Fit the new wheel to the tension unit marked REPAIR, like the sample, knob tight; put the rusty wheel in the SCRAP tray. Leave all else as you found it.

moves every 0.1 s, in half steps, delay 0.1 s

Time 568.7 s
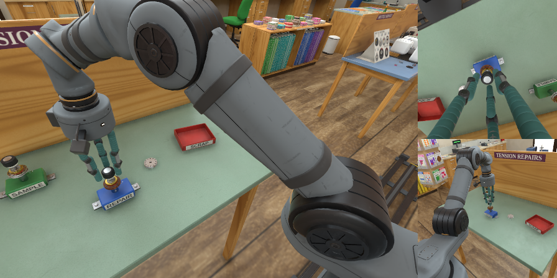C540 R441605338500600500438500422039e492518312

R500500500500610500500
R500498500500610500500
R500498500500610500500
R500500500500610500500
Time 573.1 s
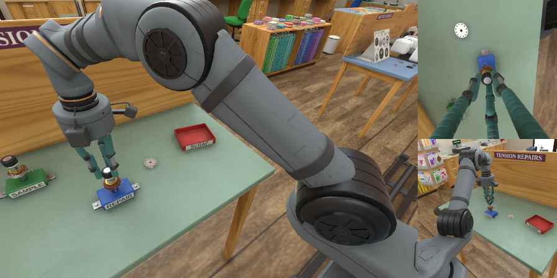C540 R441605338501600500599499487029e494519314

R499498504499436502500
R499498504499478502500
hold
hold
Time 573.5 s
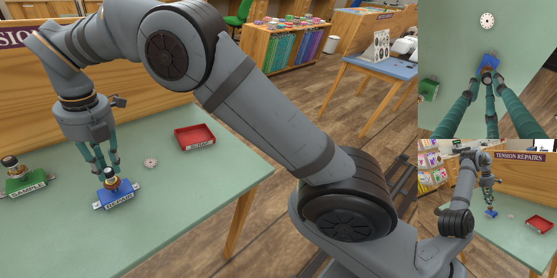C540 R441605338501600500597499526029e494519314

R499498504500512500510
R499498504500530500509
R499498504499564502500
R500500500499594502500
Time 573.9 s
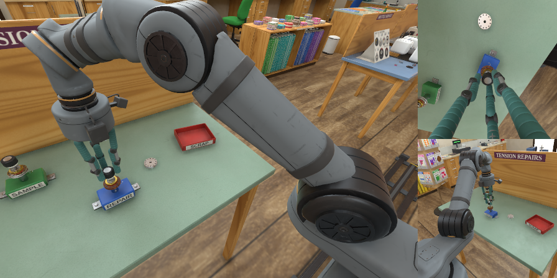C540 R441605338501600500599499516034e494520314

R501500498500608500500
R501500498500608500500
R500500500500610500500
R500500500500612500500
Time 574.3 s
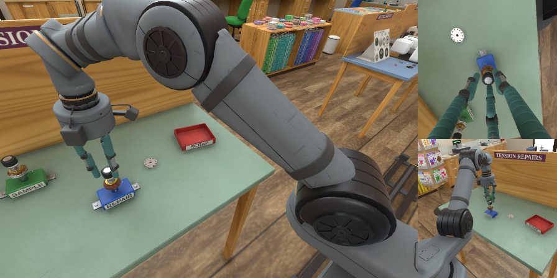C540 R441605338500600500577500436038e494518314

R500500500500610500500
R498500499500610500500
R500500500500612500500
R500500500498610499500
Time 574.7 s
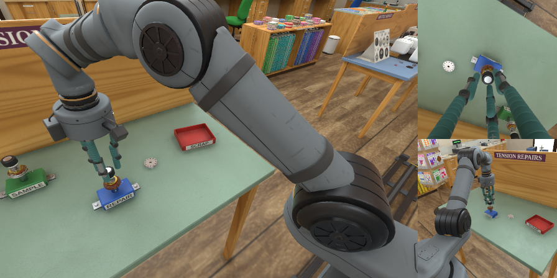C540 R441605338500600500515500401038e493518313

R500500500500608500500
R500500500500610500500
R500500500500610500500
R500500500500610500500
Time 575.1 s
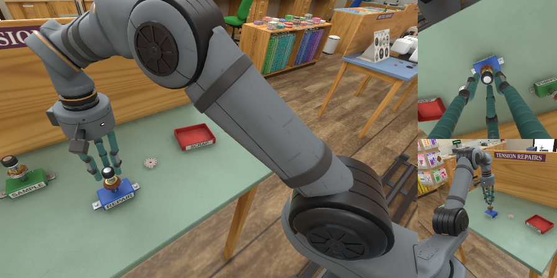C540 R441605338500600500429500430038e492517311

R500500500500610500500
R500500500500610500500
R500500500500608500500
R500500500500610500500
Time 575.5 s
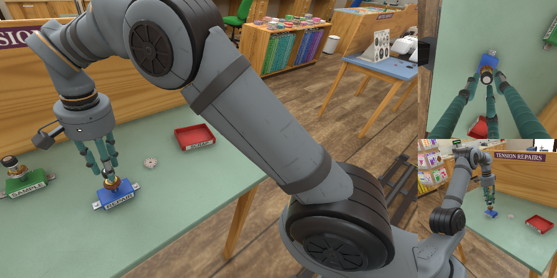C540 R441605338500600500400500505038e491517310

R500500500500610500500
R500500500500612500500e492506485
R500500500501610498500
R498500499501610498500
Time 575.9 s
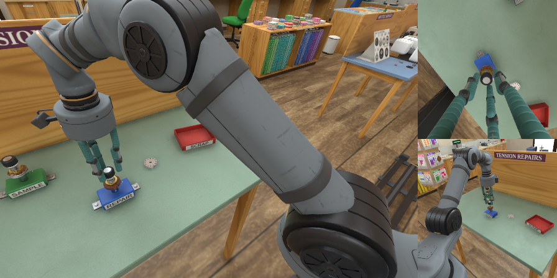C540 R441605338500600500437500577038e490518307

R500500500500610500500
R499500502500610500500
R500500500500608500500
R501500498501602498500
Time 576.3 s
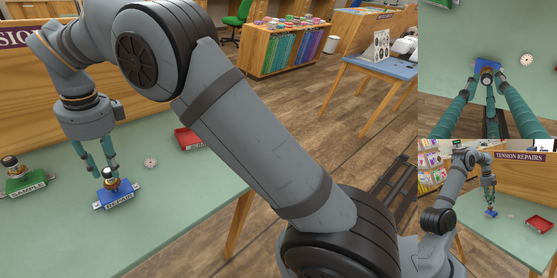C540 R441605338500600500504500600038e490519306

R500500500501566498500
R500500500500522500500
hold
R500500500
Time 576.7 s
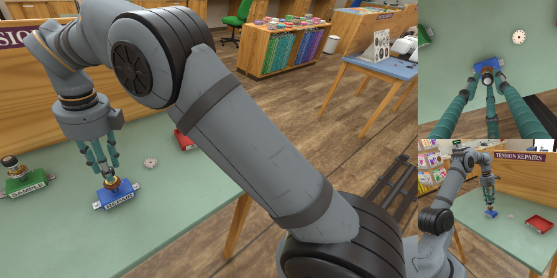C540 R441605338500600500551500586038e489520305

hold
hold
hold
R498500499
hold
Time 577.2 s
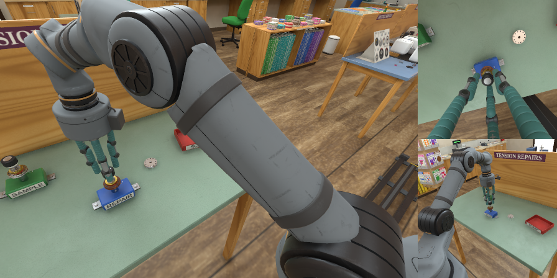C540 R441605338500600500550500586038e489520305

hold
hold
R502500501500488500481
R500500500500472500500
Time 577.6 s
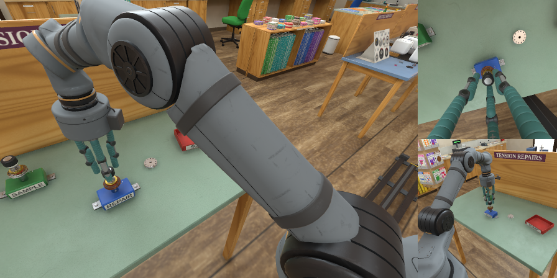C540 R441605338500600500549500587038e489520305

R500500500500438500500
R499500502502406501500
R499500504502392501500
R499500504499390502500
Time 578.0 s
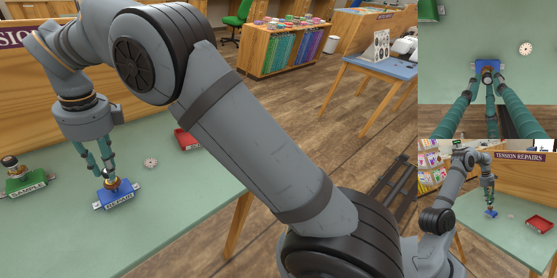C540 R441605337500600500499500600030e489519306

R497500503499390502500
R497498503499388502500
R497498503499388502500
R497498503499388502500
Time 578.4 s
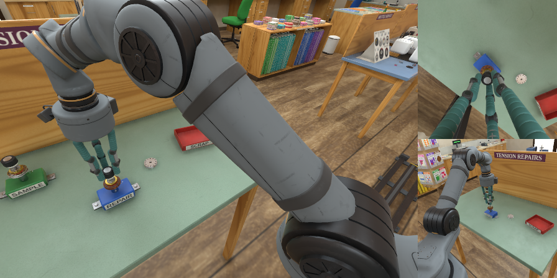C540 R442605338500600500426501567029e490518308

R497498503499390502500
R497498503499390502500
R497498503499388502500
R497498503499388502500
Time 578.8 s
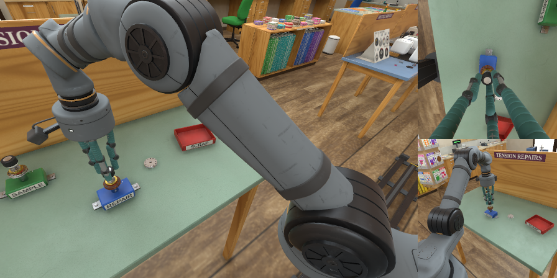C540 R441605338501600500400501490029e491517310

R497498503499390502500
R497498503499388502500
R497498503499388502500
R497498503499390502500
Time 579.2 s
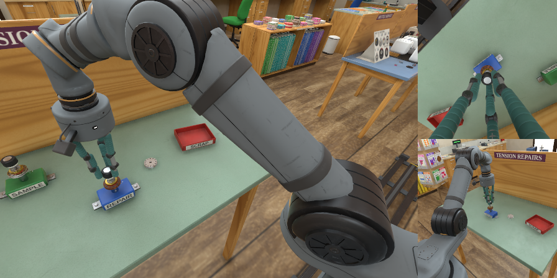C540 R441605338500600500440500420029e492518311

R497498503499390502500
R497498503499390502500
R497498503499388502500
R497498503499388502500
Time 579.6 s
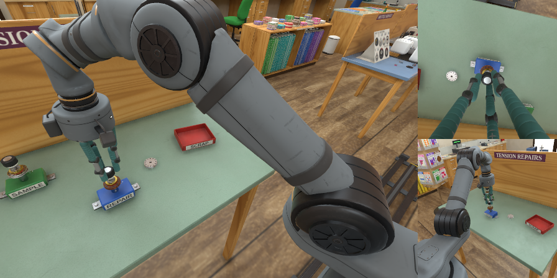C540 R441605338500600500519500402029e493518313

R497498503500388500500
R497498503499390502500
R497498503499388502500
R497498503499390502500
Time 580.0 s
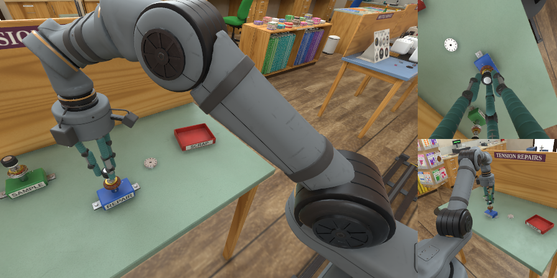C540 R441605338501600500585499448029e493519314

R497498503499390502500
R497498503499396502500
R497498503499434502500
hold
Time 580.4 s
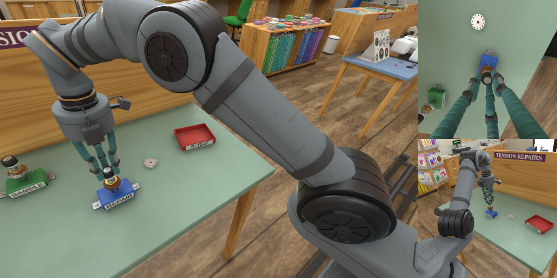C540 R441605338501600500599499516029e494520314

hold
hold
R500500500500500500500
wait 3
R497500501500512500510
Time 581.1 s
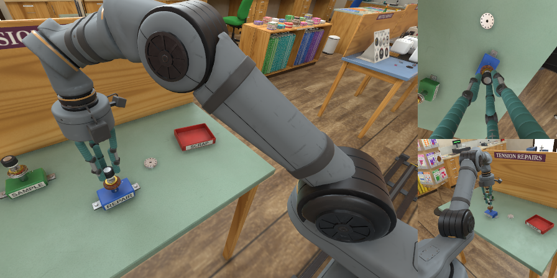C540 R441605338501600500597499525029e494520314

R497498503499528502509
R497498501499562502500
R500500500500594500500
R500500500500608500500
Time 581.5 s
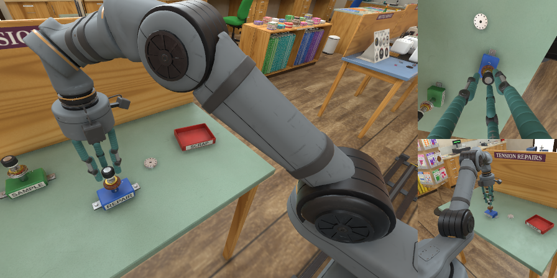C540 R441605338500600500600500492038e494519314

R500500500500610500500
R500500500500610500500
R500500500500610500500
R500500500500610500500
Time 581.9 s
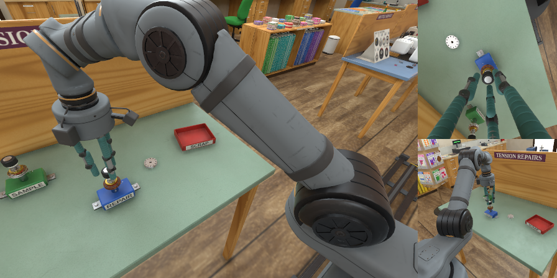C540 R441605338500600500569500428038e493518313

R501502498498612499500
R500502500498610499500
R500500500500610500500
R500500500501610498500
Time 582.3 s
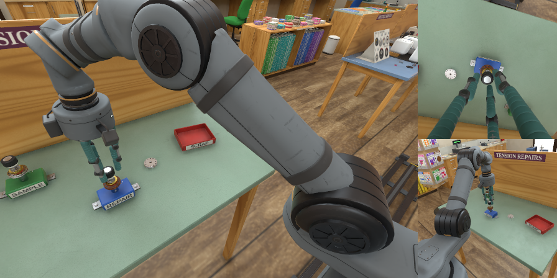C540 R441605338500600499483499401038e493518312

R500500500500610500500
R499500502500608500500
R500500500500610500500
R500500500500610500500
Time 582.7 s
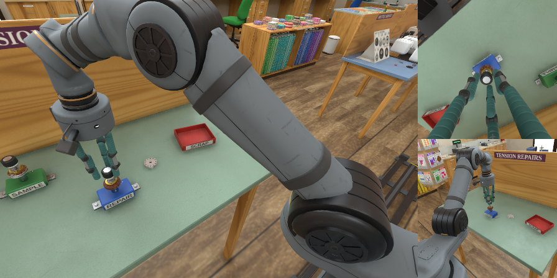C540 R441605338500600500416500446038e492518311

R500500500500610500500
R500500500500610500500
R500500500500610500500
R500500500501610498500
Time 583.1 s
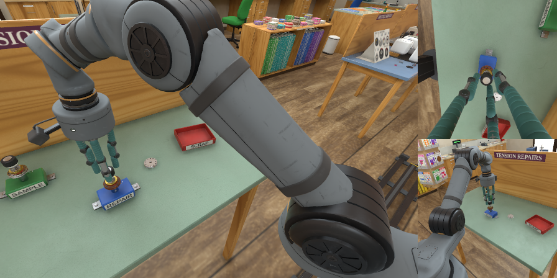C540 R441605338500600500403500526038e491517309

R498500499501608498500
R498500499500610500500
R500500500500610500500
R502500501500610500500
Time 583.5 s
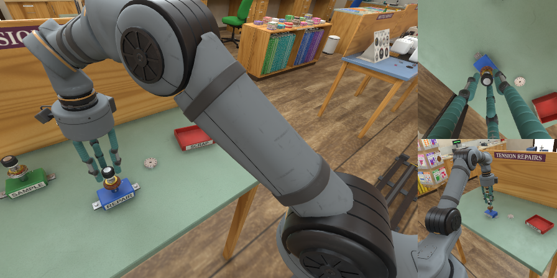C540 R441605338500600500453500589038e490518308

R500500500501610498500
R500500500501610498500
R500500500500604500500
R500500500500564500500
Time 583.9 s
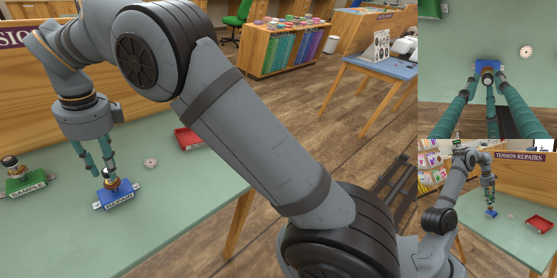C540 R441605338500600500524500597038e489519306

R500500500500522500500
hold
hold
hold
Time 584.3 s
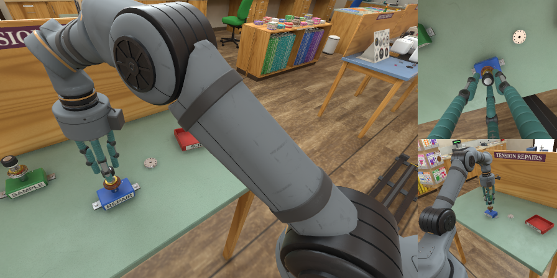C540 R441605338500600500551500586038e489519306

hold
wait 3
R502498501500490500481
R502500501500472500500
R500500500500438500500
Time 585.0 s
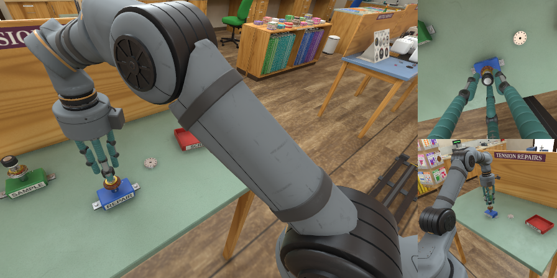C540 R441605338500600500545500589037e489519306

R498500499500406500500
R499498504502392501500
R499498504501388503500
R499498504501388503500
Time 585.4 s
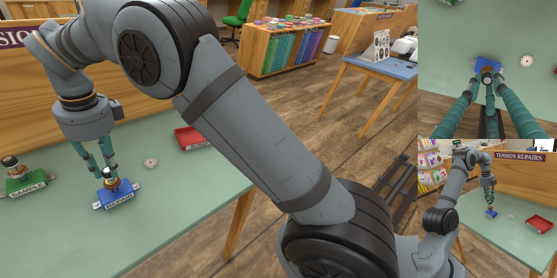C540 R441605338500600500468500595029e490518307

R499498504502390501500
R499498504500390500500
R499498504499388502500
R499498504501390503500
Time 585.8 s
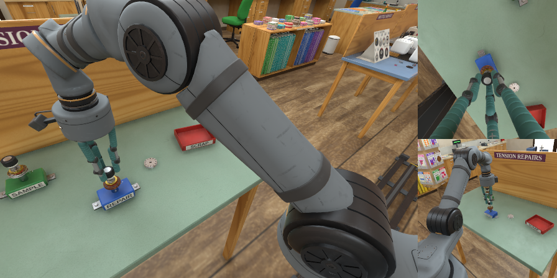C540 R441605338500600500408500540029e491517309

R499498504499390502500
R499498504499388502500
R499498504499388502500
R499498504500388500500
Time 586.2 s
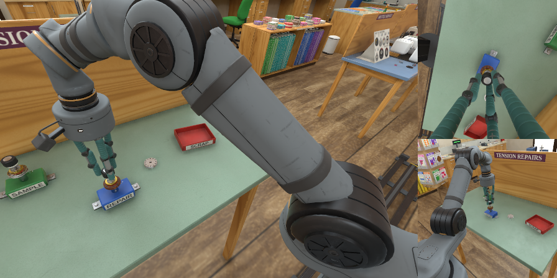C540 R441605338500600500409500459029e492517311

R499498504499390502500
R499498504499390502500
R499498504500390500500
R499498504502388501500
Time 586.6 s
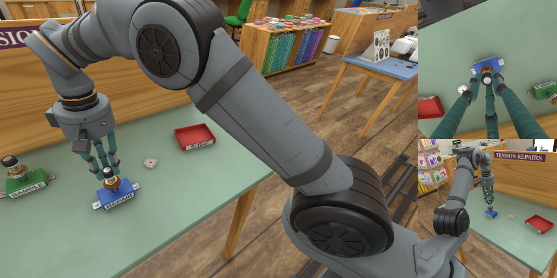C540 R441605338501600500469500405029e493518312

R499498504501390503500
R499498504499388502500
R499498504500388500500
R499498504499390502500
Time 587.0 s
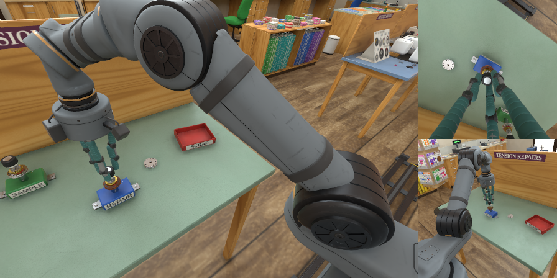C540 R441605338501600500550499413029e493519313

R499498504499390502500
R499498504500388500500
R499498504501388503500
R499498504499390502500
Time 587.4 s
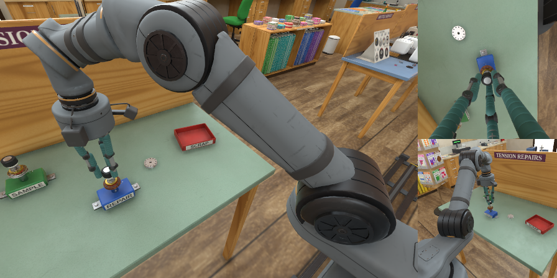C540 R441605338501600500595499468029e494519314

R499498504500398500500
R499498504502434501500
hold
hold
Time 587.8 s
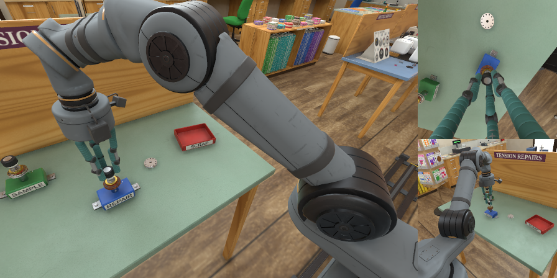C540 R441605338501600500596499527029e494520315

hold
R499498504500512500510
R499498504500530500500
R499498502502564501500
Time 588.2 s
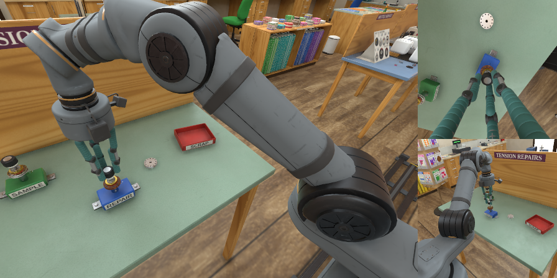C540 R441605338501600500599500517035e494520315

R501500498502594501500
R499500497500606500500
R498500499500610500500
R500500500500612500500
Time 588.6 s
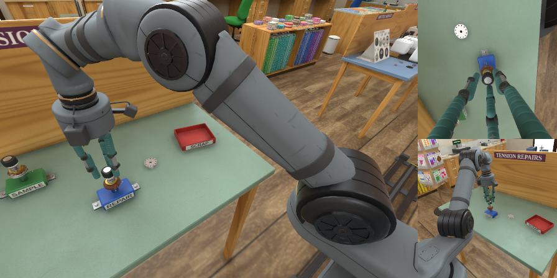C540 R441605338500600500584500445039e494519314

R500500500500612500500
R500500500500612500500
R500500500500610500500
R500500500500610500500
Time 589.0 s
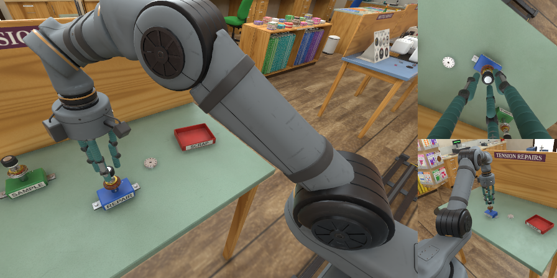C540 R441605338500600500515500401039e493518313

R500500500500610500500
R500500500500608500500
R500500500500610500500
R500500500500612500500
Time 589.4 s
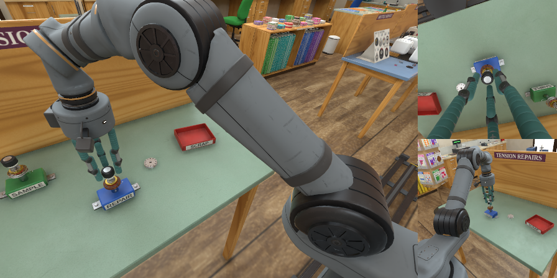C540 R441605338500600500437500422039e493518312

R500500500500610500500
R500500500500610500500
R500500500500610500500
R500500500500610500500
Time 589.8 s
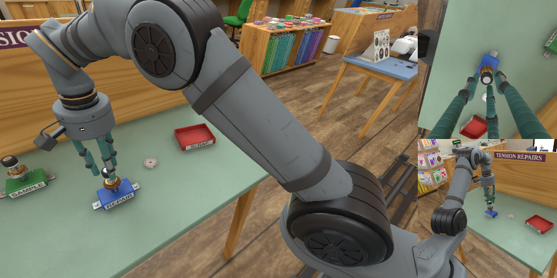C540 R441605338500600500401500484039e492517311

R500500500500610500500
R500500500501610498500
R500500500501610498500
R498500499500610500500
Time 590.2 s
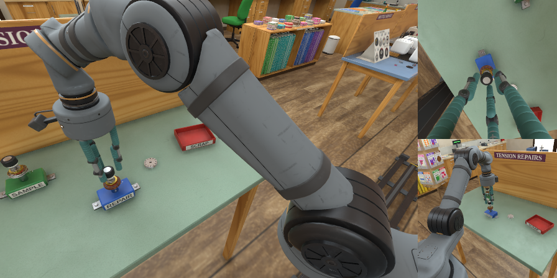C540 R441605338500600500429500570039e491517309

R498500499502610501500
R500500500501610498500
R500500500500612500500
R499500502500610500500
